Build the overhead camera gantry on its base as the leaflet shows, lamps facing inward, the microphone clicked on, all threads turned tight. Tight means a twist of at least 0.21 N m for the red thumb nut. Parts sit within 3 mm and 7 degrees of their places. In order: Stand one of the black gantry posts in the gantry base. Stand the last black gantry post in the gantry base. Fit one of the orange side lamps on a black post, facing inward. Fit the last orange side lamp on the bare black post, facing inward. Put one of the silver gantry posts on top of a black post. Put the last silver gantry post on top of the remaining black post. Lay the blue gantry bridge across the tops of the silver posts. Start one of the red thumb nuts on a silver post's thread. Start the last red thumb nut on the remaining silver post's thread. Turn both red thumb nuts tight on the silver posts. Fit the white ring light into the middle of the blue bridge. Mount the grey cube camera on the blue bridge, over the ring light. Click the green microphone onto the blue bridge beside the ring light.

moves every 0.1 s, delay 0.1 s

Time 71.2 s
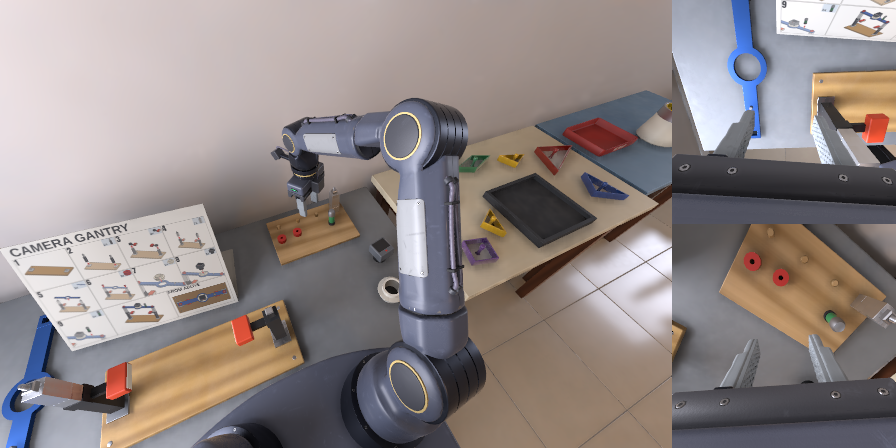C552 R479646386500600499552501586053e526553331 L339626276500600500596500529061e400539235

R527512550501535500500
R526511547501532500500
R523510541500525500500
R518508531500515500500
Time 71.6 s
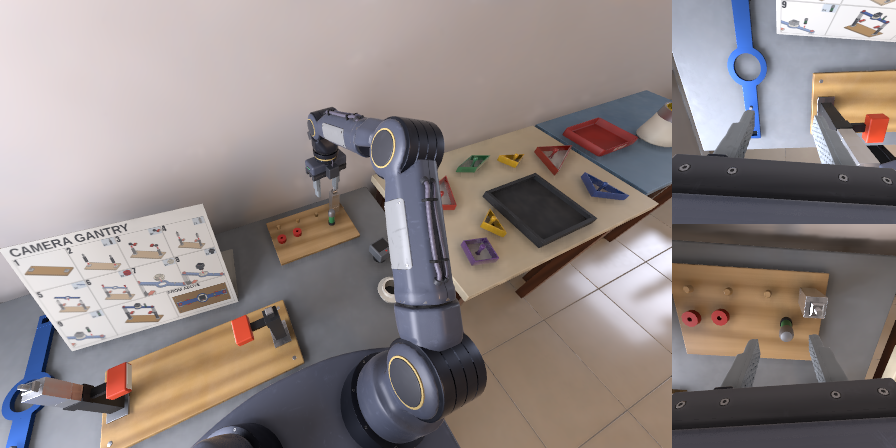C552 R491652407500600500587500550053e524565340 L339626276500600500596500529061e400539235

R512505521501508500500
R507502513
hold
R502500501
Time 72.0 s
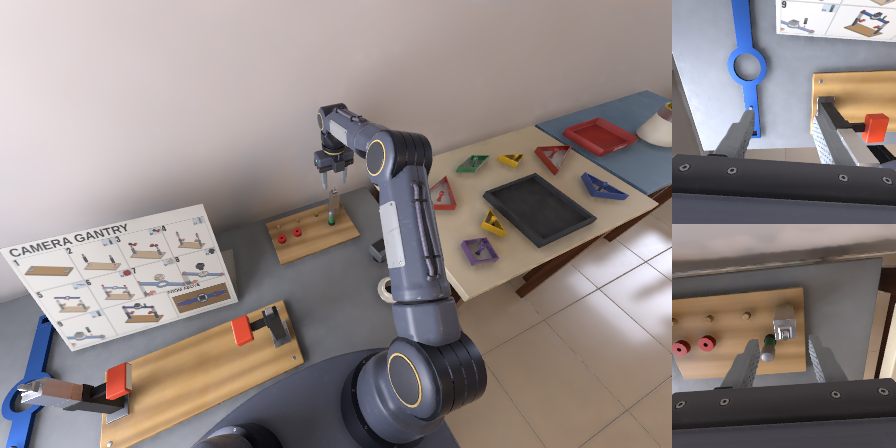C552 R495654416500600500592500540053e523573345 L339626276500600500596500529061e400539235

hold
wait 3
R499499499
hold
hold
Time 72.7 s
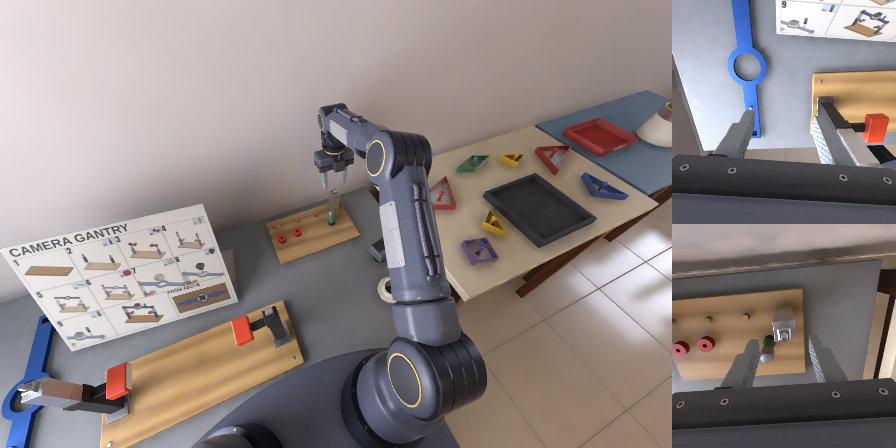C552 R495654416500600500591500541053e523574346 L339626276500600500596500529061e400539235

hold
R501505499500501500493
R501511500
R502521500500501499500
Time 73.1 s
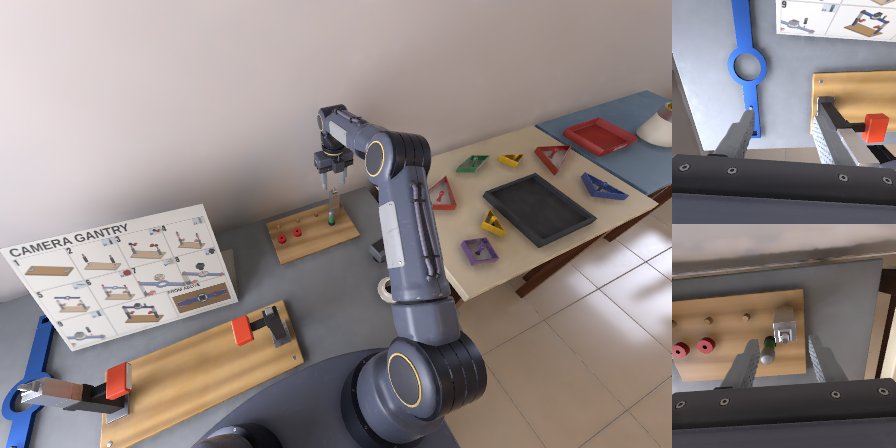C552 R495655416500600500592500540053e523574346 L339626276500600500596500529061e400539235

R501528499
R501531499
R501529499
R501522499
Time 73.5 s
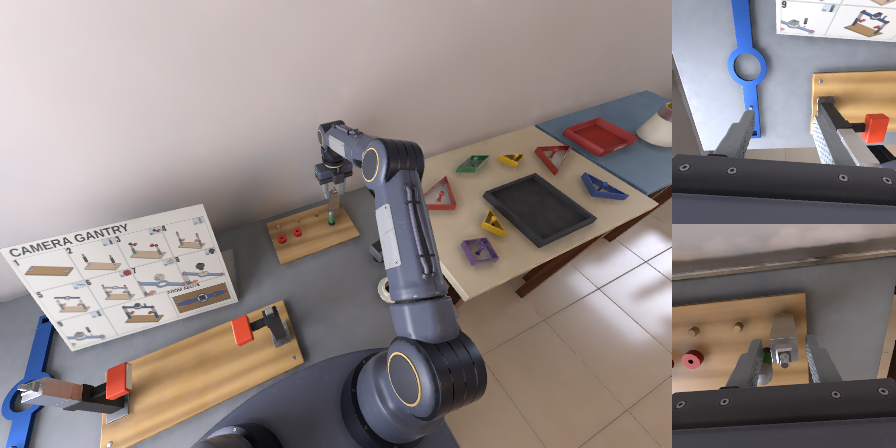C552 R495668416501600500592499539046e522579348 L339626276500600500596500529061e400539235

R501515499
R501507500
hold
hold
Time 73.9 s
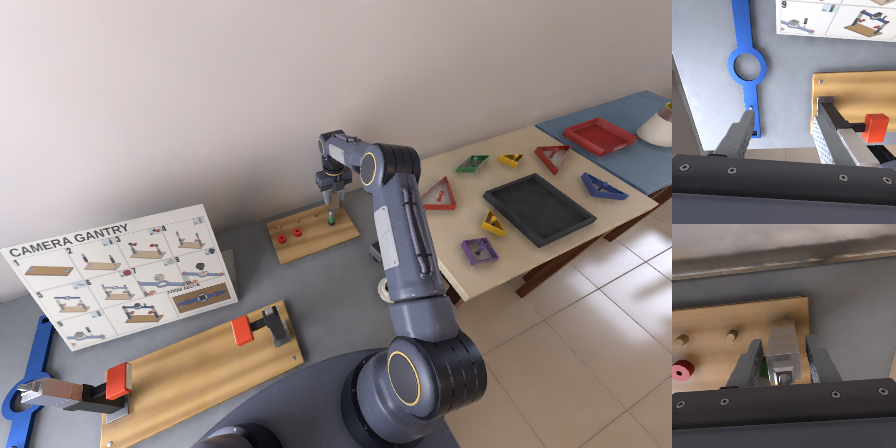C552 R495673416501600500592499539046e522583349 L339626276500600500596500529061e400539235

R500498499500500501460
R500499499500500501460
R501499499500500500460
hold
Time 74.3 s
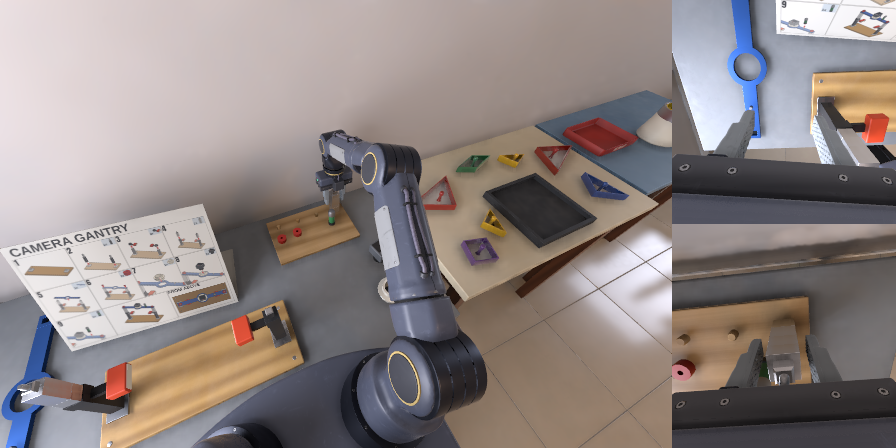C552 R495673416500600500592500539044e522583349 L339626276500600500596500529061e400539235

R501499499500500500463
hold
hold
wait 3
R500493499
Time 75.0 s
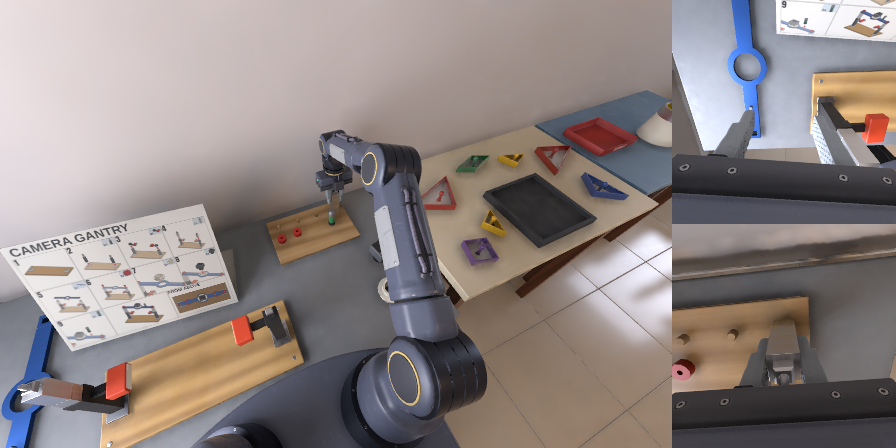C552 R495673416500600500592500539028e522583349 L339626276500600500596500529061e400539235

R500485499
R500472497
R499461493
R495454482
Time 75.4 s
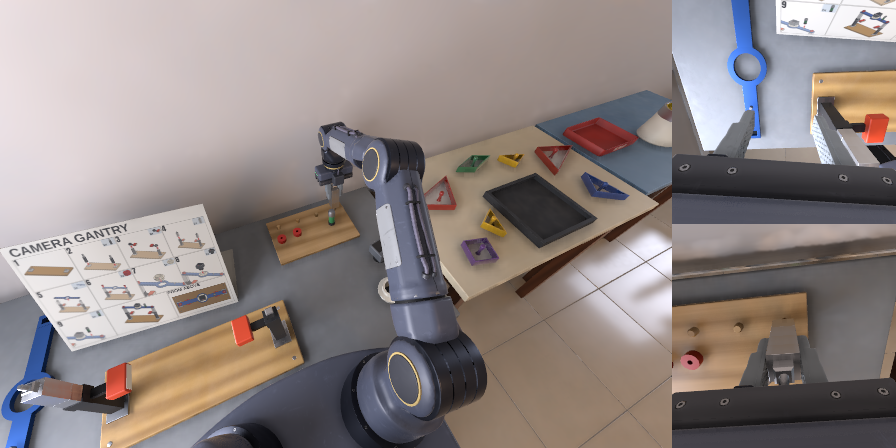C552 R495665415500600500592500539028e522579348 L339626276500600500596500529061e400539235

R491453471
R489460461
R487466454
R485472449e508465471
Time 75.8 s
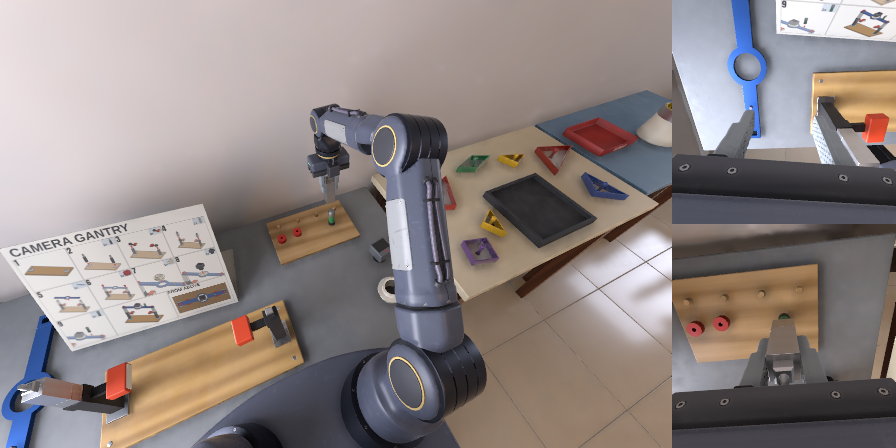C552 R491647402500600500592500539028e524562338 L339626276500600500596500529061e400539235

R484478447
R484482446
R483483445
R484485446
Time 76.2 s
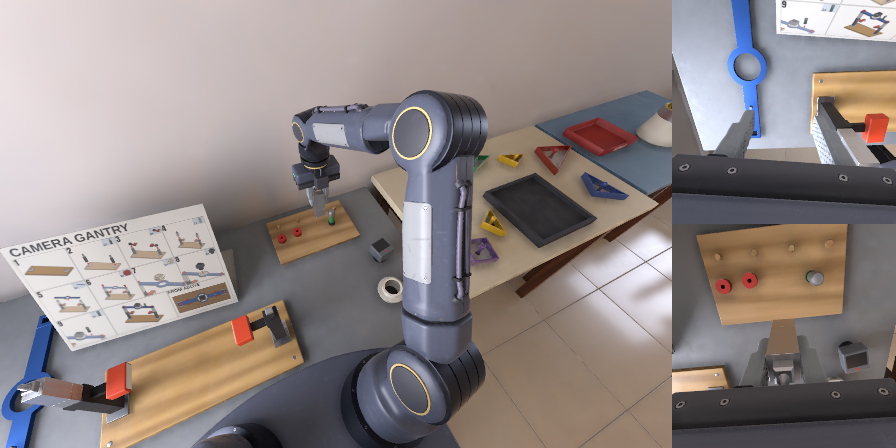C552 R483637379500600500592500539028e528547325 L339626276500600500596500529061e400539235

R484487446
R483488444
R484489445
R483490444
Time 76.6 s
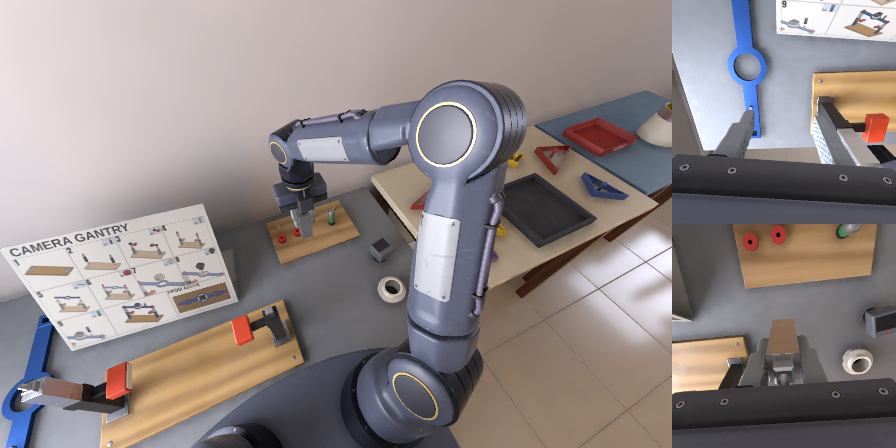C552 R476632356500600500592500539028e530539313 L339626276500600500596500529061e400539235

R483490443
R483491443
R484492444
R484494446
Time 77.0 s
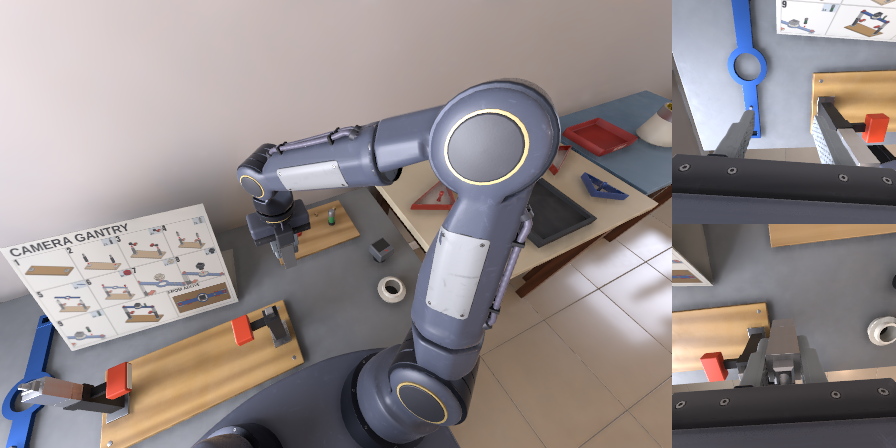C552 R468628331500600500592500539028e531534303 L339626276500600500596500529061e400539235

R485495449
R488497457
R490500464
R494503478
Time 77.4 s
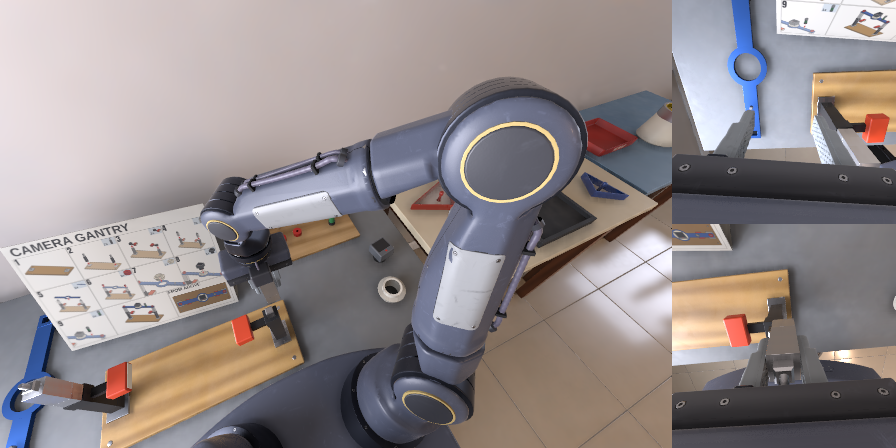C552 R461627311500600500592500539028e530532298 L339626276500600500596499529061e400539236

R498504488
R500502495
hold
R501499499
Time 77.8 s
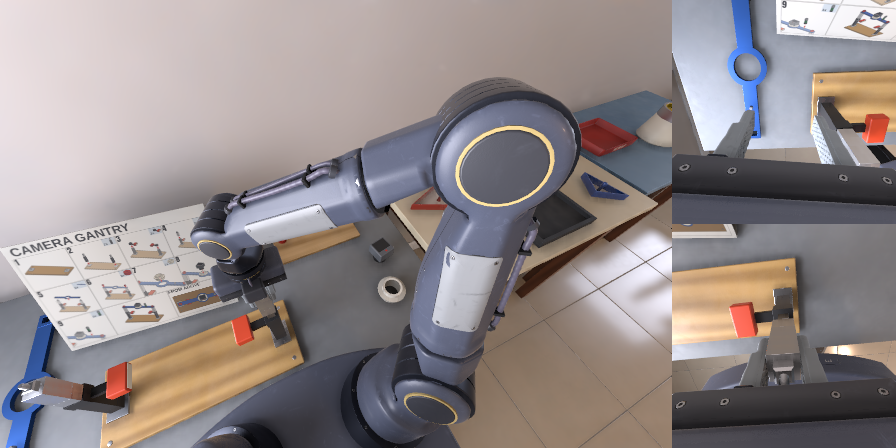C552 R460628306500600500592500539028e528532297 L339626276500600500596499529061e400539236

R501499499500501500500
hold
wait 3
R502500500
hold
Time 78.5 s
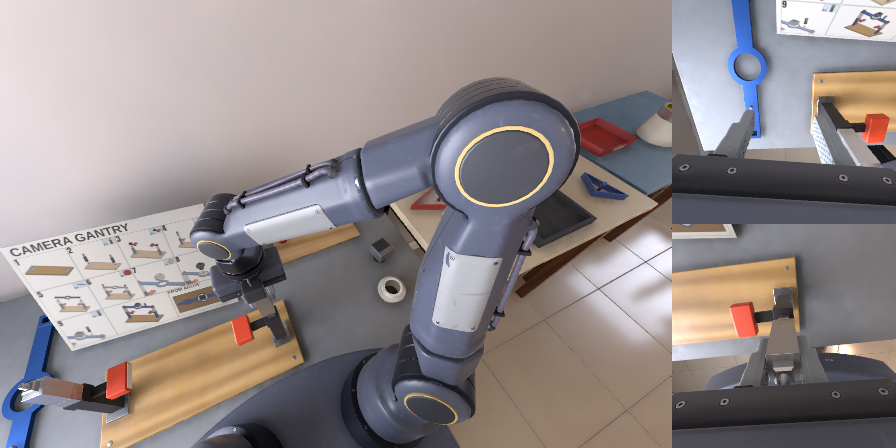C552 R460628306500600500592500538028e528532297 L339626276500600500596499529061e400539236

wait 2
R501500500
R501502501
R501503501500499500500
R501504501
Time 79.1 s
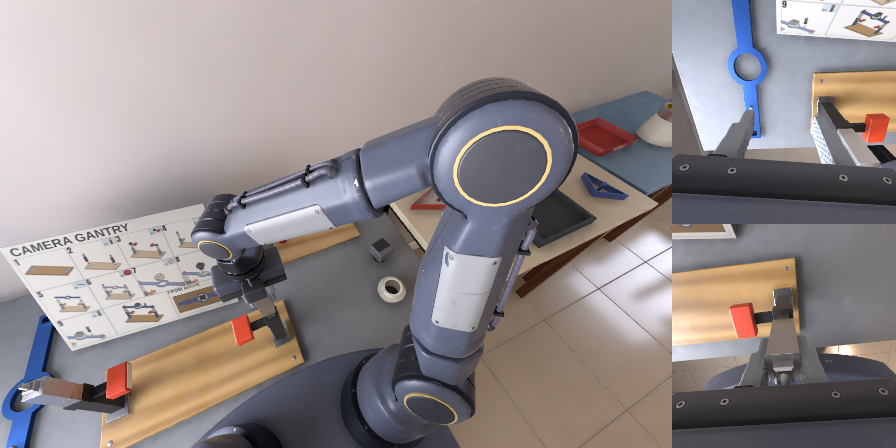C552 R460629306500600500592500538028e527532297 L339626276500600500596499529061e400539236

R501504500
R501505500
R501505499501500501500
R501505499
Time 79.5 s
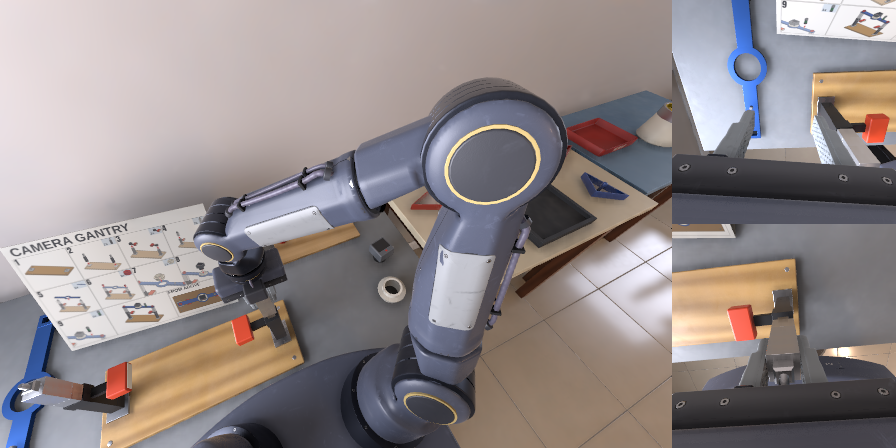C552 R460631307501600500592500539028e526532298 L339626276500600500596499529061e400539236

R502504500
R502505500
R501505500
R501505500
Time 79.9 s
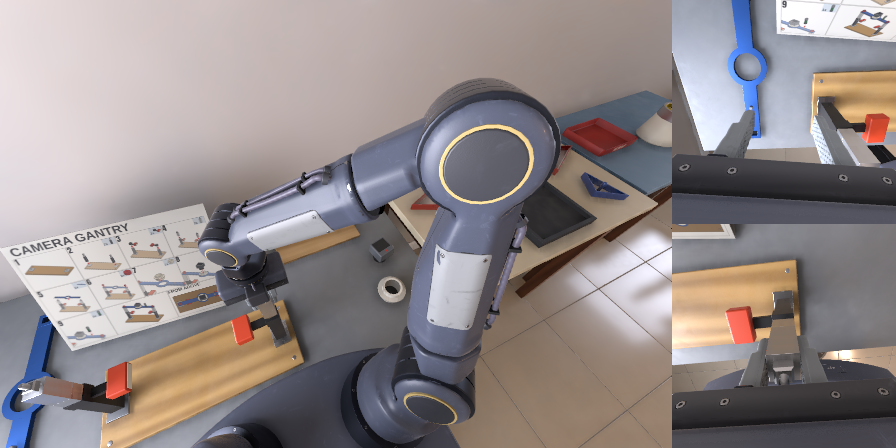C552 R460634307500600500592500539028e525533298 L339626276500600500596499529061e400539236

R501505500
R502505499
R502505499
R501505500
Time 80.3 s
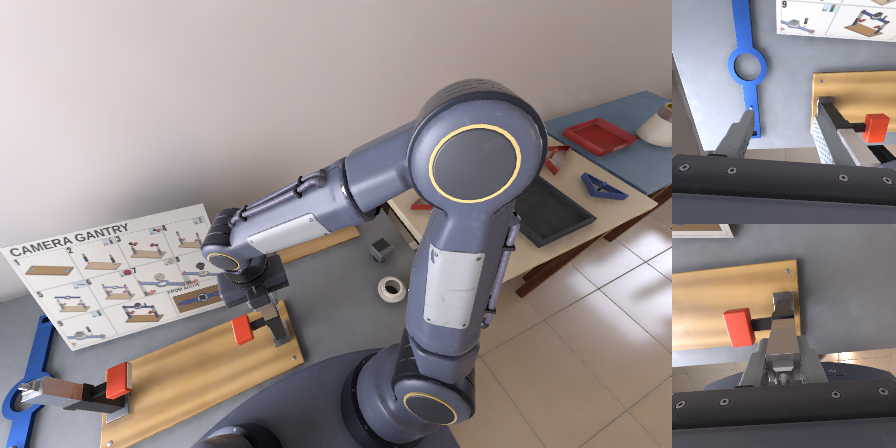C552 R460636307500600500592500539028e524533299 L339626276500600500596499529061e400539236

R501503500
hold
R501501500500500500500
hold
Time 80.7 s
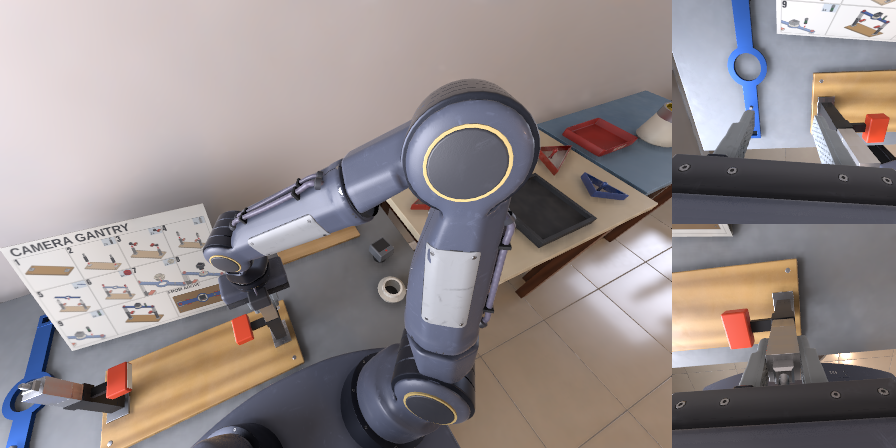C552 R460637307500600500592500539028e523533299 L339626276500600500596499529061e400539236

hold
R501499500
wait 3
R501500499500500500513
hold
hold
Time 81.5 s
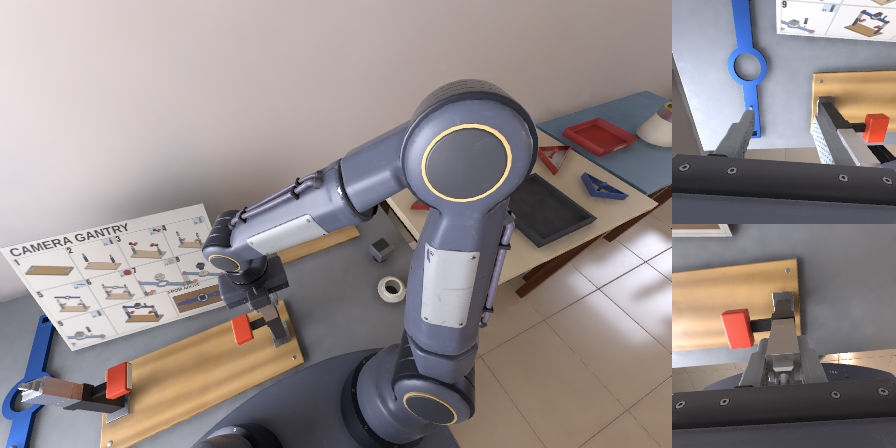C552 R459637307500600500592500539028e523533299 L339626276500600500596499529061e400539236

hold
R502497499 L500501500
R502492499 L498506501
R501484500 L493515503
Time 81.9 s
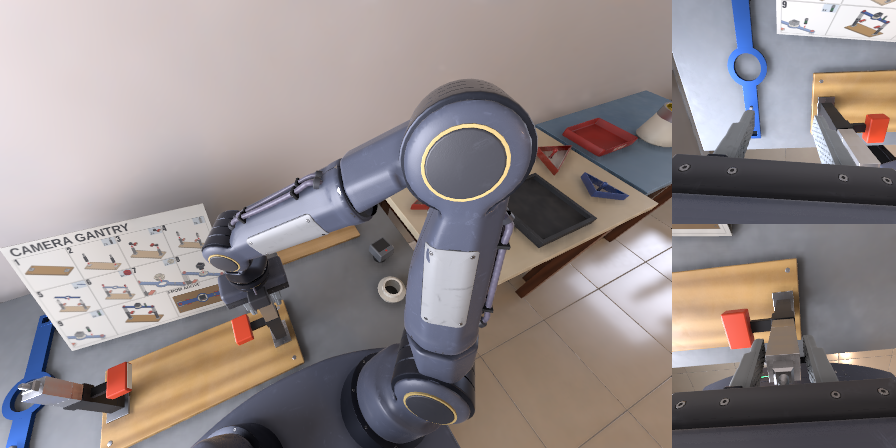C552 R460637307500600500592500539041e523533299 L339626276500600500596499529061e400539236

R501473500 L486526505500499500500
R501466500 L480537507500498500500
R501462500 L476546509500497500500
R500468509500500500512 L474549510500497501500
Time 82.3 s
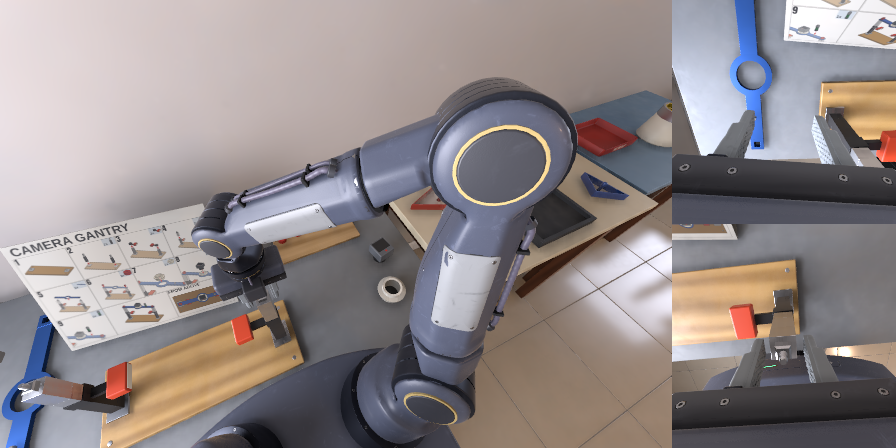C552 R459627307500600500592500539041e528532297 L333637279501600500595499530061e393544242

R496481531500499500500 L473551510500497501500
R492496550500493500500 L473551510500497501500
R490507556500480500500 L473551510500497501500
R491512551501472500500 L476545509500497501500
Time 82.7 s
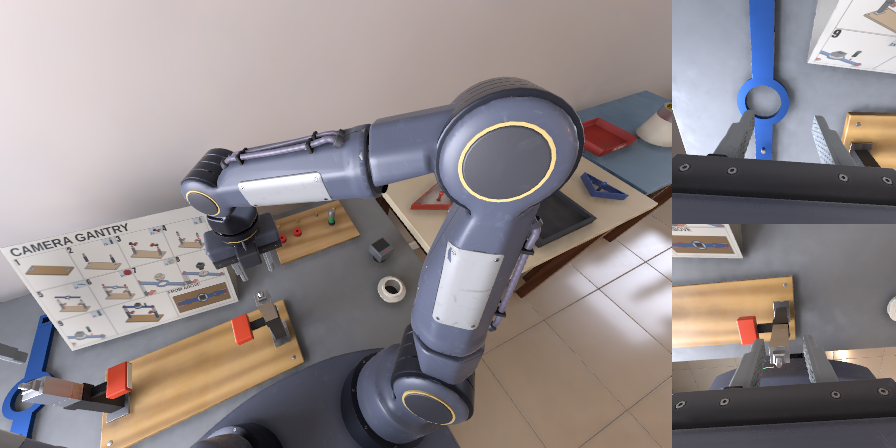C552 R457618319500600500590500543046e528533299 L321660283501600500594499535061e379559253

R493513544501473500500 L480538507
R496511532500480500500 L485527506501499501500
R498510519500489500500 L491517503501499501500
R500507509501496501500 L495509502
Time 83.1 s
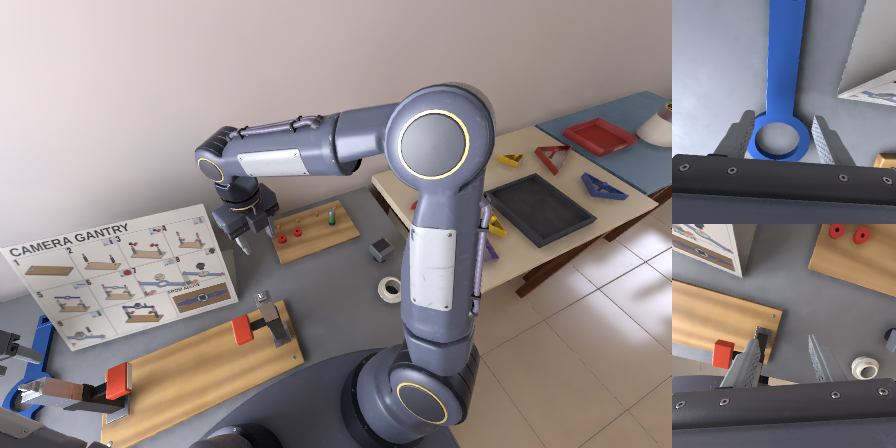C552 R454623338500600499568500573053e522538309 L312677286500600500593500537061e371575258

R501503503
hold
hold
hold
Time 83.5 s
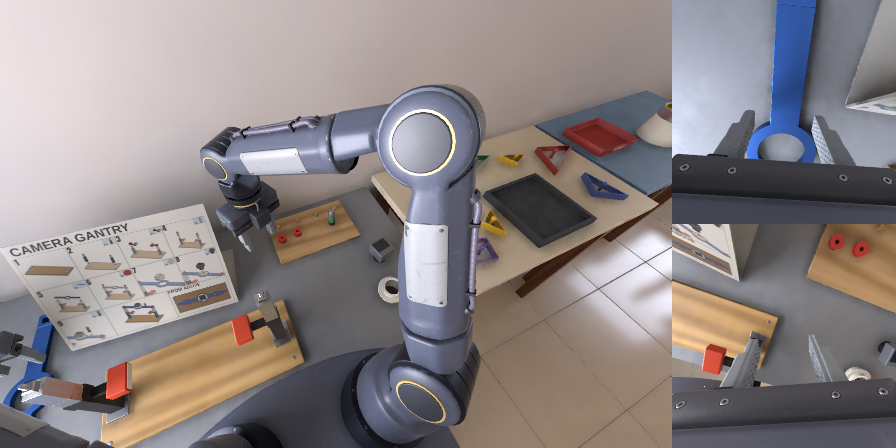C552 R454625341500600500566500575053e521539311 L310679287500600500593500538061e369577259

hold
L502502499500500500492
L502507499
L502513500
L502516500
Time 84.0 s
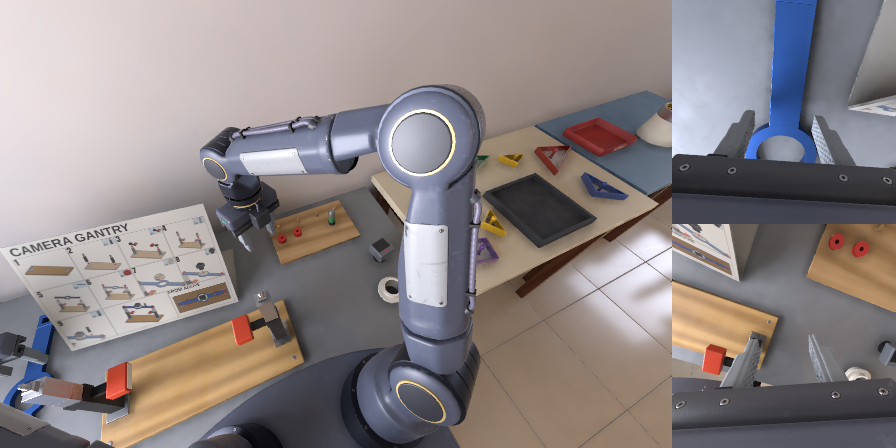C552 R453625340500600500566500575053e521539311 L310682287500600500593500538061e369578259

L502513500
L501508500
L501503500
hold
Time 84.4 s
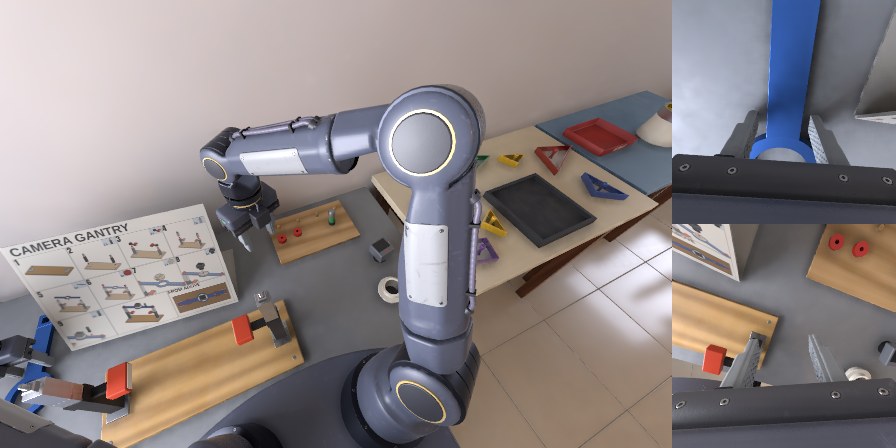C552 R453625340500600500566500575053e521539311 L310687287500600500593500538053e368582260

hold
L501499499500500500460
L501499499500500500460
L501499500500500500460
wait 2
L502498499500500500460
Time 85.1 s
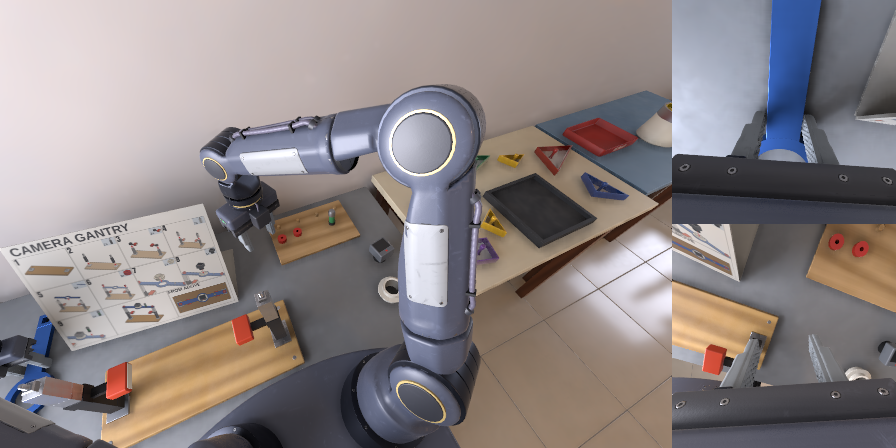C552 R453625340500600500566500575053e521539311 L310688287500600500593500538035e368582260

hold
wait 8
L501497500
hold
hold
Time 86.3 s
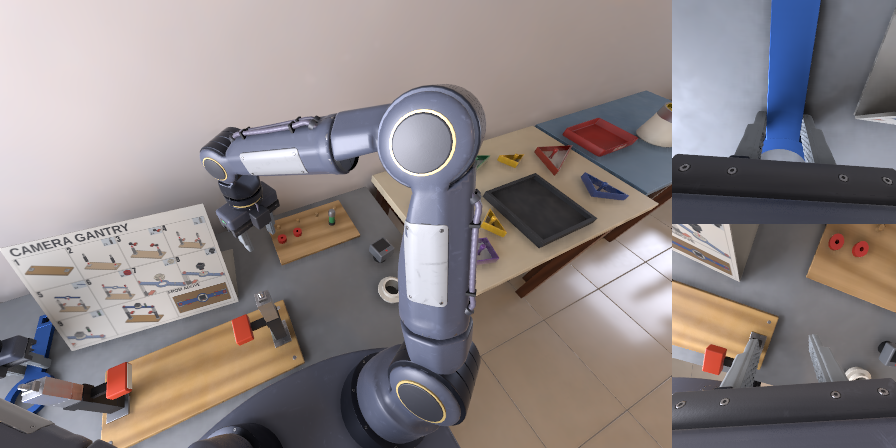C552 R454625340500600500566500575053e521539311 L311687287500600500593500538035e368582260

L501498499
L501497499
L501492499
L501483499
L502469500
L502455500499499500500
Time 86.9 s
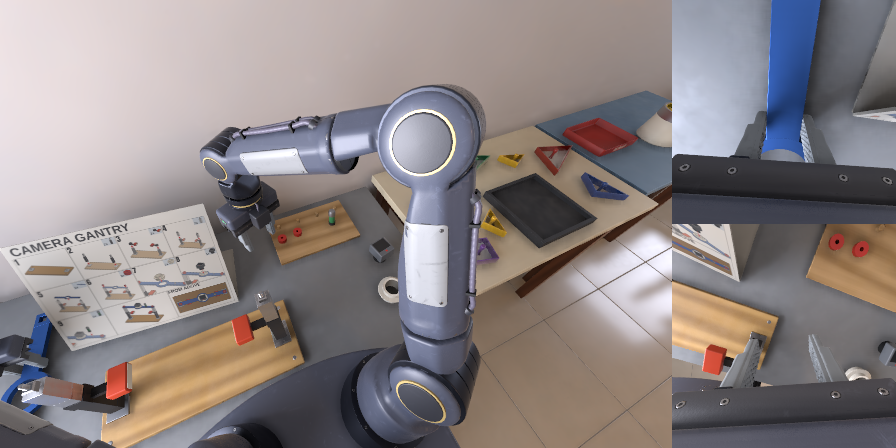C552 R454625340500600500566500575053e521539311 L310684287500600500593500538035e368580259

L502445499499497500500
L503440497499494500500
L505439496500489500500
L508438495500484500500
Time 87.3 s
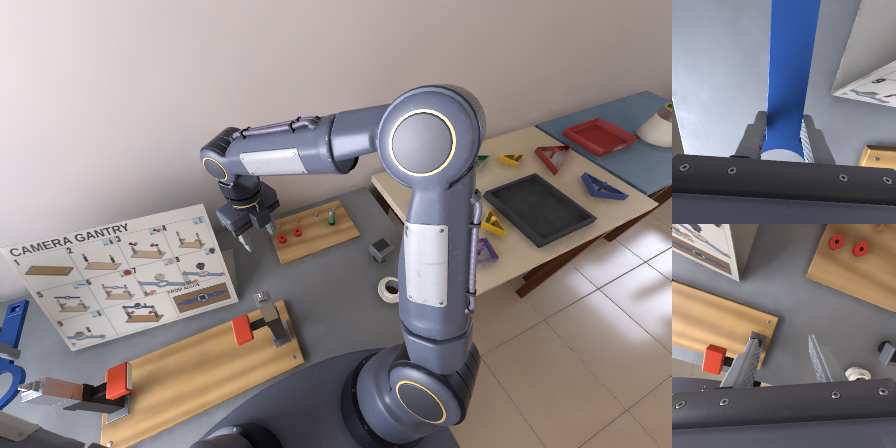C552 R454626340500600500566500575053e521539311 L311663287500600500591500542035e374568257

L512438493500480500500
L516440491499477500500
L521444488499477499500
L526445486500476499500
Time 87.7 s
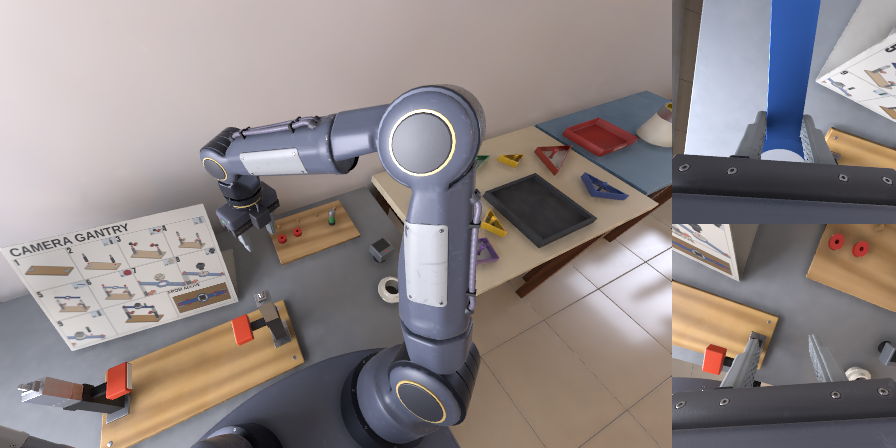C552 R454625340500600500566500575053e521539311 L315637284500600500574500567035e383554252

L534451483500476500500
L542457482499476500500
L550466483499477499500
L555475485500476499500
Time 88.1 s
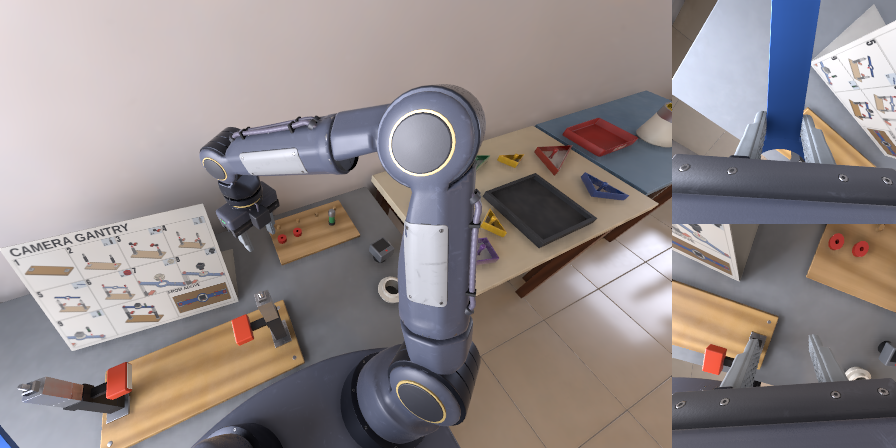C552 R453625340500600500566500575053e521539311 L329616277499600500545500589035e398541242

L558483488500476499500
L561489490499476499500
L561495495499477499500
L563499500500477499500
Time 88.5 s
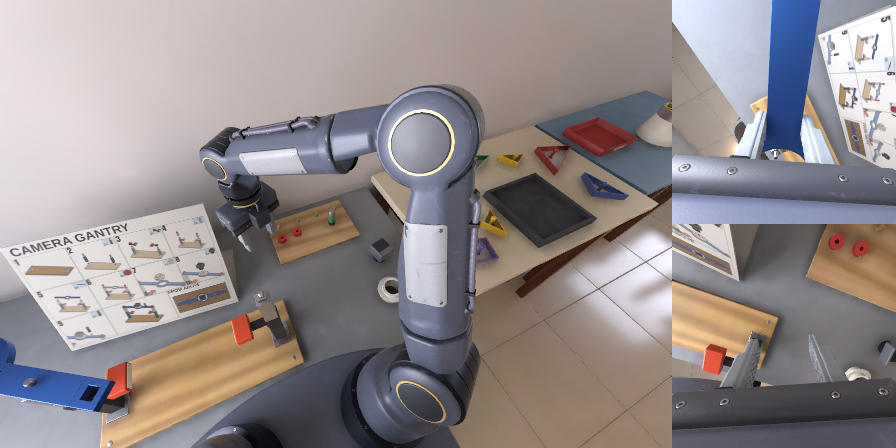C552 R453625341500600500566500575053e521539311 L353608272499600500510500600035e412533223

L563503504500477499500
L562505508500478498500
L560507512500482498500
L556509515500486499500
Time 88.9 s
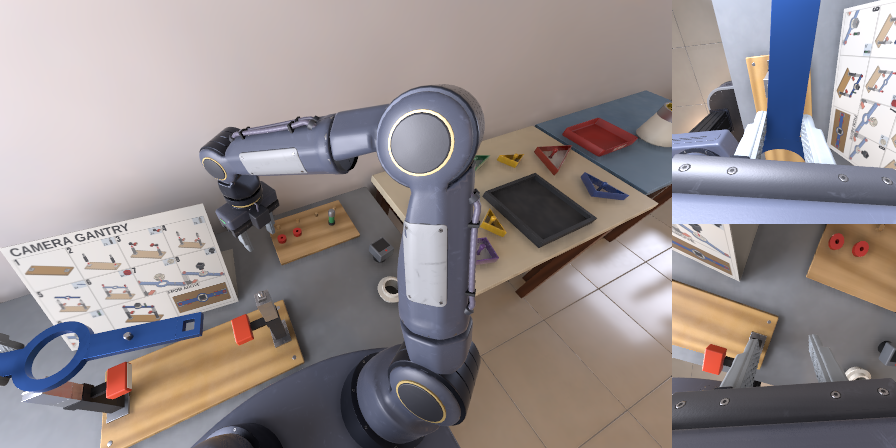C552 R453625341500600500566500575053e521539311 L379610273499600500474500597035e419534208

L548510516500491499500
L538509515500496499500
L524508510
L513507506501500499500
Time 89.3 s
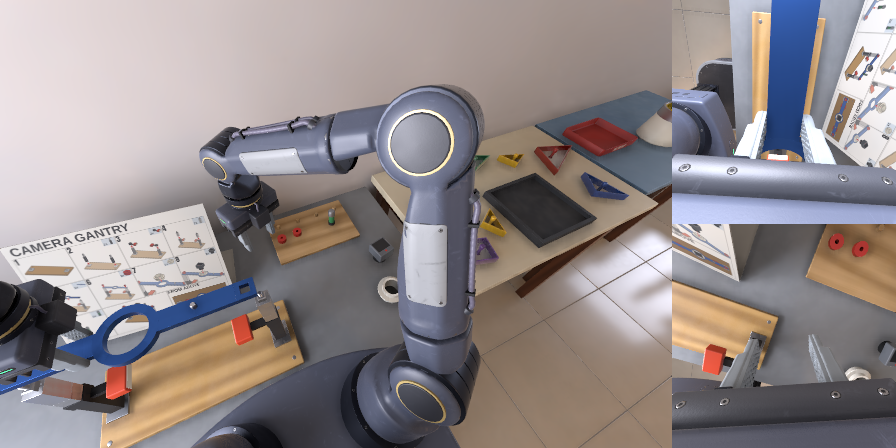C552 R453626341500600500566500575053e521539311 L398614279499600499459501591035e418535207

L506504503
hold
hold
hold
